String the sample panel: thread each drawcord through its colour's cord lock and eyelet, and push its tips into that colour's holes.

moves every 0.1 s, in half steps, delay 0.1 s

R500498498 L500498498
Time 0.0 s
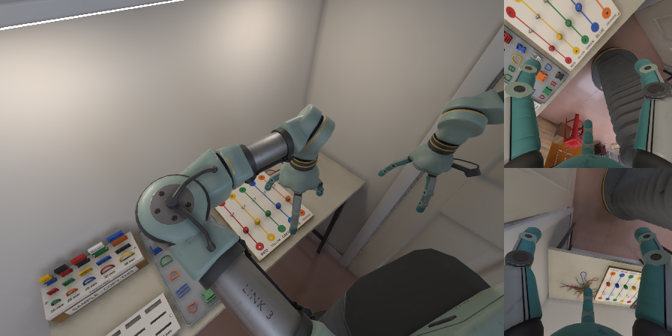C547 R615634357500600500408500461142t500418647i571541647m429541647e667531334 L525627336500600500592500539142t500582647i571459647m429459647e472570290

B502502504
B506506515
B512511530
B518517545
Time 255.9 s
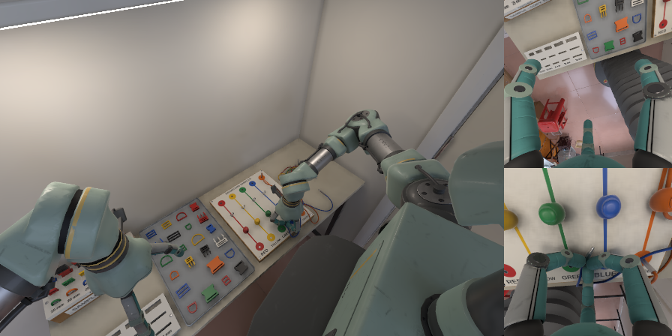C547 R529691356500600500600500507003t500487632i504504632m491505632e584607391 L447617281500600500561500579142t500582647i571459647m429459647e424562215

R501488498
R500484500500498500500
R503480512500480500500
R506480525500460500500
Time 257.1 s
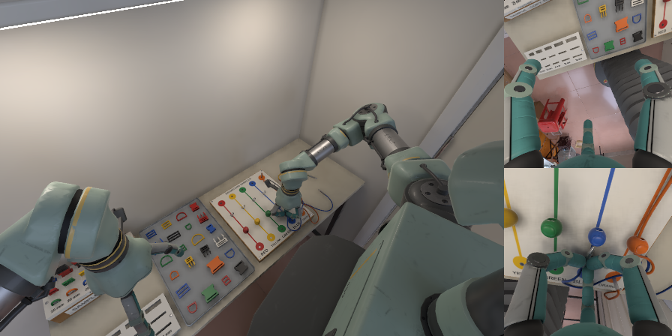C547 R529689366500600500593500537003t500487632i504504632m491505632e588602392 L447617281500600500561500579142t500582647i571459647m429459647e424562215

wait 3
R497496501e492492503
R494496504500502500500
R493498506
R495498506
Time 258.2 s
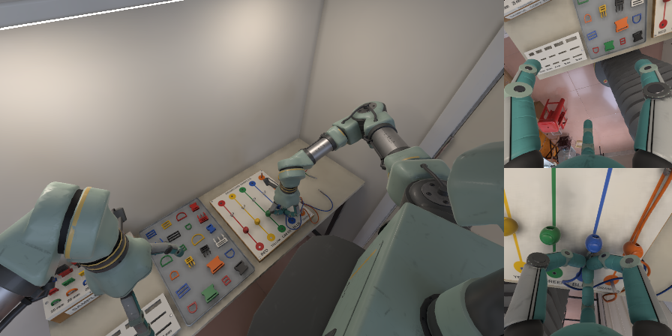C547 R527689368500600500593500536003t500487632i504504632m491505632e587601392 L447617281500600500561500579142t500582647i571459647m429459647e424562215

R498498504
R497498503
R497498501
R497498501
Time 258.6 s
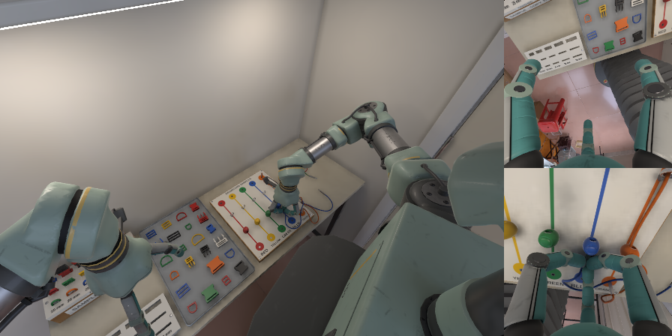C547 R527689369500600500593500536003t500487632i504504632m491505632e587601392 L447617281500600500561500579142t500582647i571459647m429459647e424562215

hold
hold
hold
Ri497497498
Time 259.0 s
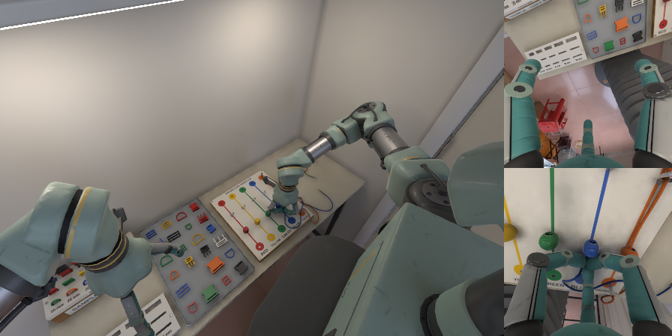C547 R526689369500600500593500536003t500487632i504504632m491505632e587601392 L447617281500600500561500579142t500582647i571459647m429459647e424562215

Rt500501499i499499499m501499499
Rt500499500i501500500m499500500
Rt500498500i502501500m498501500
Rt500496500i503502500m497502500
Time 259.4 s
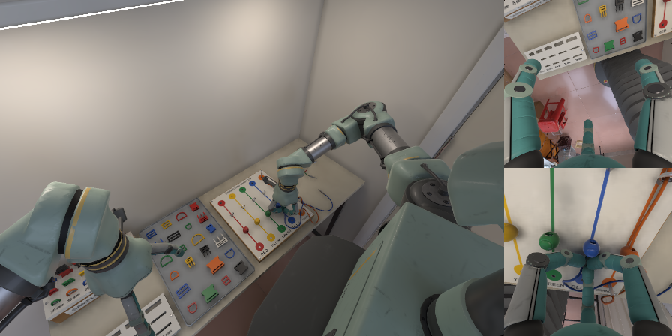C547 R526689369500600500593500536005t500486632i505504633m491506632e587601392 L447617281500600500561500579142t500582647i571459647m429459647e424562215

Ri503502500
Rt500499500i507504500
Rt500501500i506503500m499501500
R502496496502498501500i505502500
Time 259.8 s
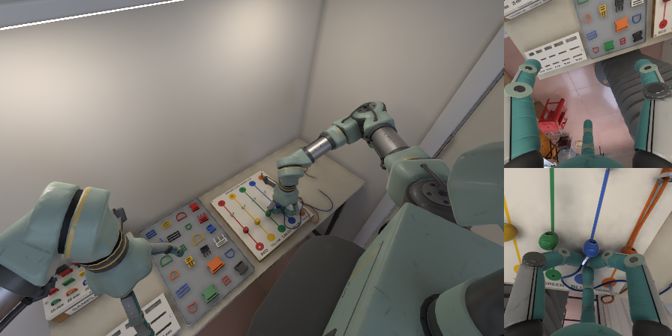C547 R527689369500600500593500536012t500483632i510507632m488507632e587601392 L447617281500600500561500579142t500582647i571459647m429459647e424562215

R507496485502488501500
R513494475500474500500m499500500
R520496476500466500500
R520498485500462500500m499500500
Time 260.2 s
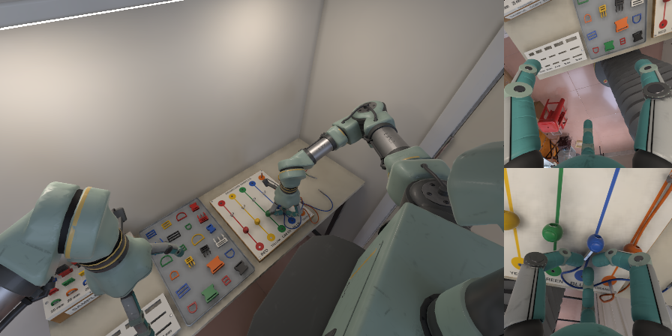C547 R528688367500600500589500545015t500484632i513508632m487508632e587601392 L447617281500600500561500579142t500582647i571459647m429459647e424562215

R520500496500464500500m500500501
R516502503500470500500
R511506505500482500500
R505510504
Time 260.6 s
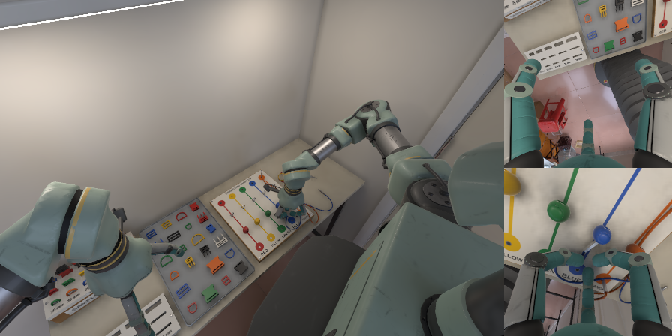C547 R531689366500600500578500563015t500484632i513508632m487508633e589600392 L447617281500600500561500579142t500582647i571459647m429459647e424562215

R495506511500498500500
R489502519
R485496524
R485494524t500500501
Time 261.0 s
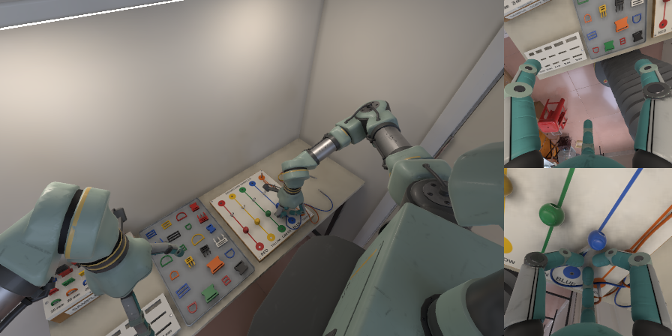C547 R531690368500600500576500564014t500485631i513508632m487508633e589600392 L447617281500600500561500579142t500582647i571459647m429459647e424562215

R481494529
R478492534
R476484533t500500501
R477474531505502504500
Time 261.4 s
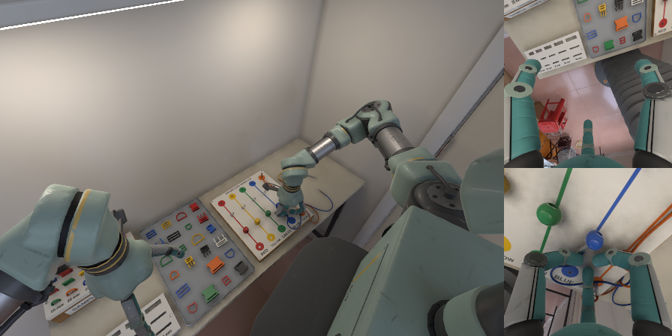C547 R531690369502600498576500565016t500483633i513508632m487508633e588600392 L447617280500600500561500579142t500582647i571459647m429459647e424562215

R469464534504500506500t500502499
R461458537504498506500t500503498
R474474519500494500500
R475482517504492502500t500501499
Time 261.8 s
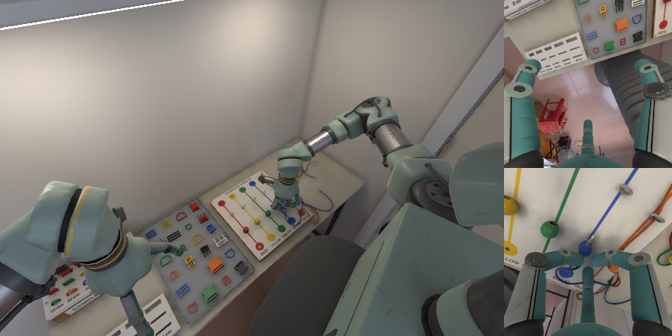C547 R527685374501600498574500567015t500484634i513508632m487508633e588597392 L446617282500600500561500579142t500582647i571459647m429459647e424562215

R472484518505494504500
Rt500501497
hold
Rt500502496
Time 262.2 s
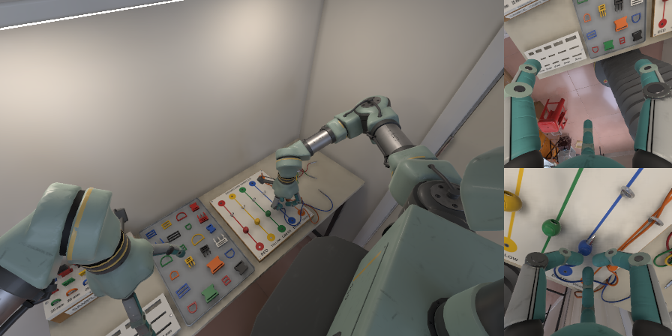C547 R527685374502600499572499570015t500484634i513508632m487508633e586597393 L448617281500600500561500579142t500582647i571459647m429459647e424562215

hold
hold
hold
Rt500502496
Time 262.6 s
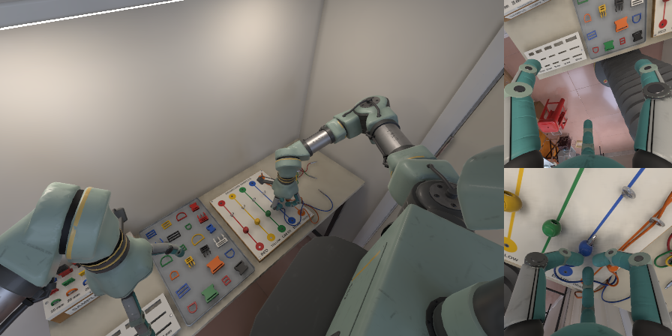C547 R527685374503600498571499570015t500484634i513508632m487508633e586597393 L447617281500600500561500579142t500582647i571459647m429459647e424562215

hold
hold
R475484517
hold
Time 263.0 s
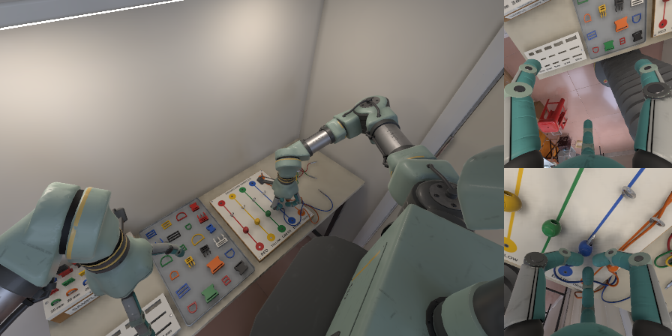C547 R527685374503600498571499570015t500484633i513508632m487508633e586597393 L447617281500600500561500579142t500582647i571459647m429459647e424562215

R478486514
R485488509t500503496
R495490502
R499492497
R510494487t500501499
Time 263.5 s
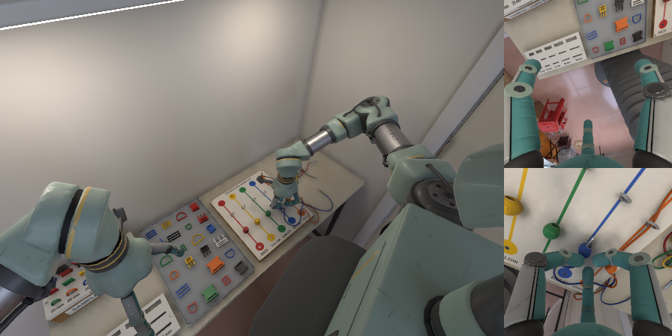C547 R525684375500600500571500570014t500486630i513508632m487508633e586597393 L447617281500600500561500579142t500582647i571459647m429459647e424562215

R514494484t500499502
R512486488t500498503
R505480494
R496482500
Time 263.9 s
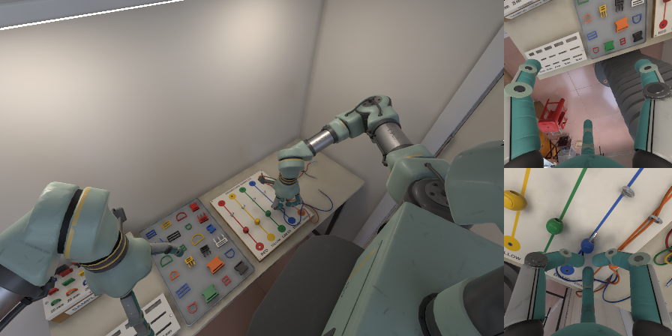C547 R527683373500600500572500570014t500485632i513508632m487508633e588596392 L447617281500600500561500579142t500582647i571459647m429459647e424562215

R487490509
R480498515
R482504516
R485504513
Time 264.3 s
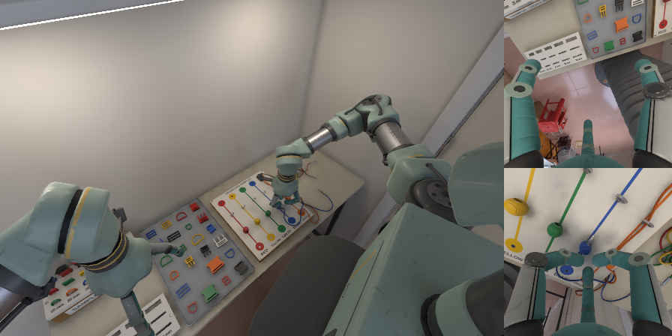C547 R525682375500600500572500570015t500485632i513508632m487508633e588595393 L447617281500600500561500579142t500582647i571459647m429459647e424562215

R493502506
R497500501
hold
R501498498
hold
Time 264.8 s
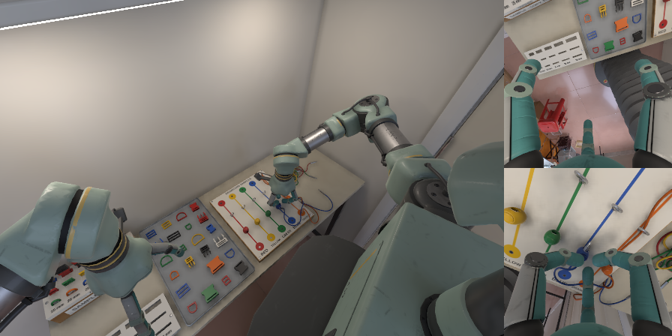C547 R523683376500600500572500569015t500485632i513508632m487508633e586596393 L447617281500600500561500579142t500582647i571459647m429459647e424562215

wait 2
R490512507500490500500t500499500i501500500m499501500e479500502
R480526515500480500500
R479534517500480500500t500499500
R487530509m499500500
R497518503
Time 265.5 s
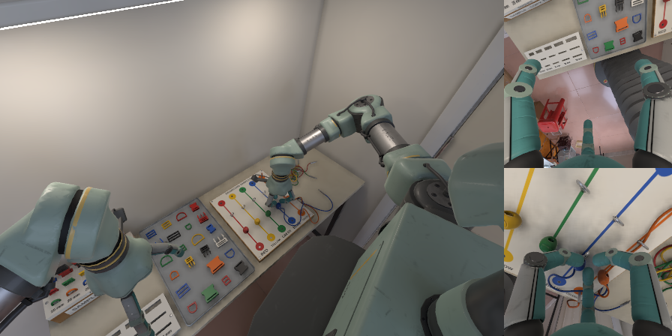C547 R521687378500600500566500576016t500484632i514508632m486508633e582597393 L447617281500600500561500579142t500582647i571459647m429459647e424562215

hold
hold
hold
hold
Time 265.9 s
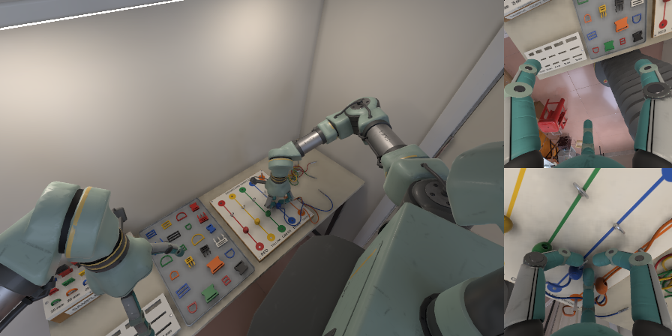C547 R520690379500600500564500576017t500484632i514508632m486509633e581598393 L447617281500600500561500579142t500582647i571459647m429459647e424562215

hold
Rm500498499
Rt500505500i496498500m500499500
hold
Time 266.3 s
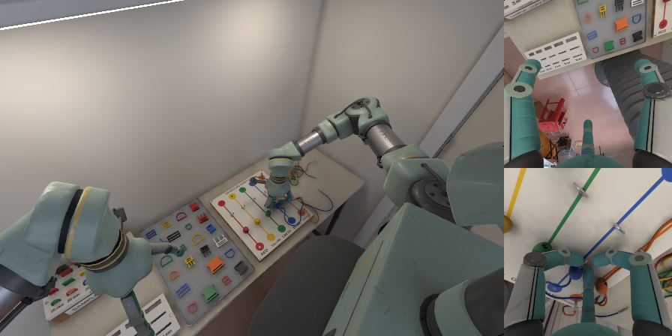C547 R520690379500600500565500576017t500484632i514508632m486509633e581598393 L447617281500600500561500579142t500582647i571459647m429459647e424562215

Ri496497500
Rt500498500i496497500
Ri496497500
Ri496498500
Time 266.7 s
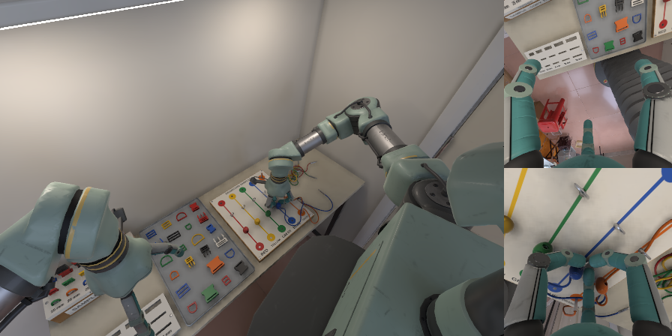C547 R520690379500600500565500576011t500487633i509505633m486510633e581598393 L447617281500600500561500579142t500582647i571459647m429459647e424562215

Ri495498500
Rt500501500i499500499m502498499
Rt500504498i497498497m504496497
Rt500506497i495497495m507495495
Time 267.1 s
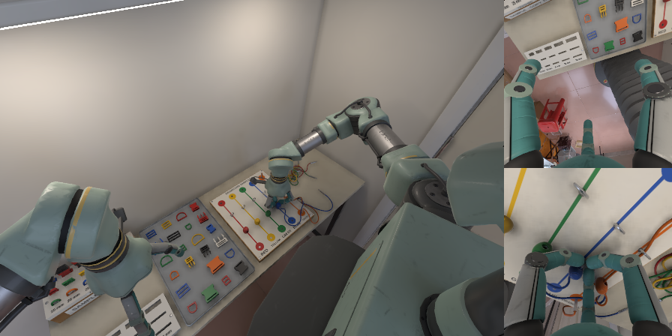C547 R520690379500600500565500576009t500486632i505503632m486509633e581598393 L447617281500600500561500579142t500582647i571459647m429459647e424562215

Rm507495495
Rt500504498m505495497
R497498503t500502500i499498500m501498500
R488498512500502500500i499498499
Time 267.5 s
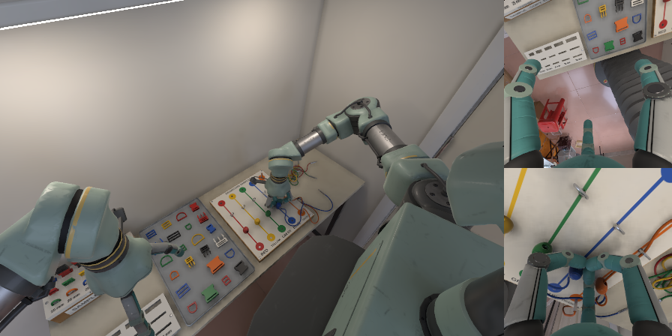C547 R520690379500600500565500576002t500489631i503503630m491507630e581598393 L447617281500600500561500579142t500582647i571459647m429459647e424562215

R478498521500504500500i498498499m501498500
R473498525500506500500t500502499m502498499
R472498527500508500500t500503499i496498498m503498499
R474498528502508501500t500502501i500500502m501499502
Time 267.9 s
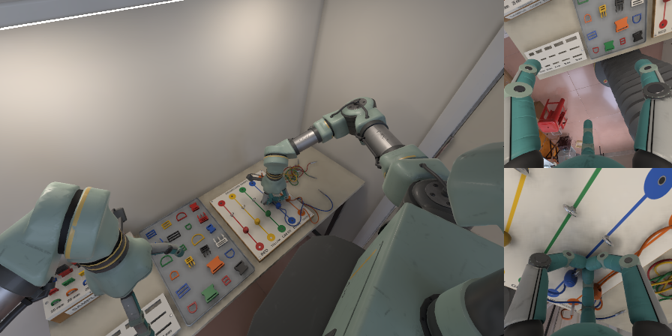C547 R516690383500600500567500575001t500490631i504502631m491505631e578598393 L447617281500600500561500579142t500582647i571459647m429459647e424562215

R479500521t500504501m502499502
R487504514502504501500t500504501m503498501
R494506504t500505500m505497500
R496504500m506497499
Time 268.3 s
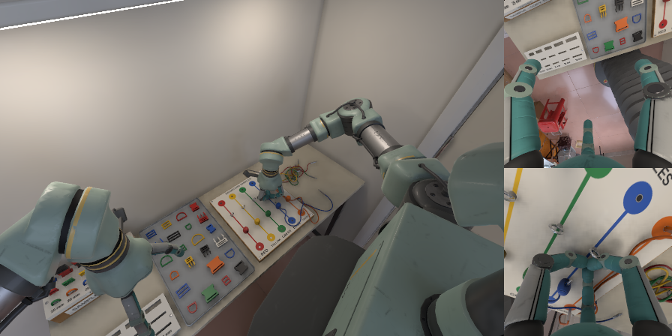C547 R513690387500600500569500572000t500492634i503504633m490505634e576599393 L447617281500600500561500579142t500582647i571459647m429459647e424562215

Rt500502498i499497498m503499497
Rt500504497i495495496m506497496
R501498498500500500500t500507495i493493494m509495493
R501496498i493493493
Ri493493494
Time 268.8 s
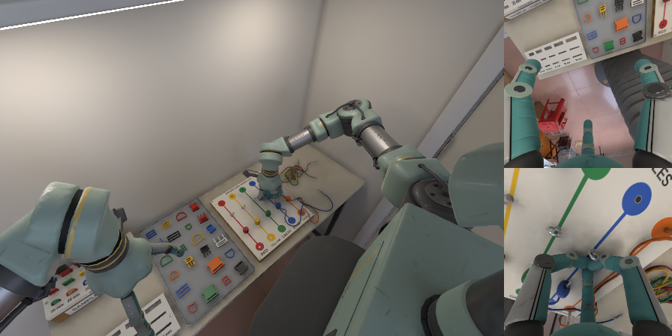C547 R513691387500600500570500572000t500493633i503505633m492504633e575599393 L447617281500600500561500579142t500582647i571459647m429459647e424562215

hold
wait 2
Rt500503497i497495496m506498496
Rt500495499i505500499m499501498
Rt500491500i510503500m495504500
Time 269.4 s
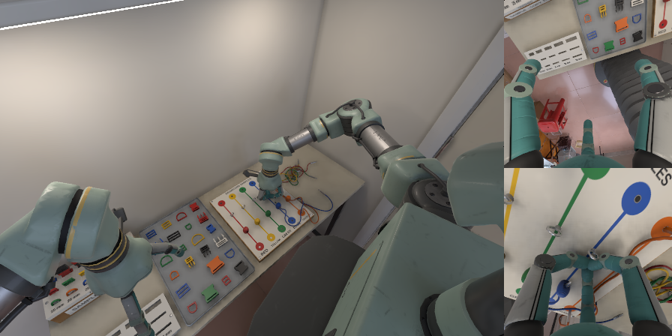C547 R513691387500600500570500571000t500493633i503505632m492504633e575599393 L447617281500600500561500579142t500582647i571459647m429459647e424562215

Rt500491500i510503501m494504500
Ri509502501
Rt500498500i507501501m498501500
Ri505499501
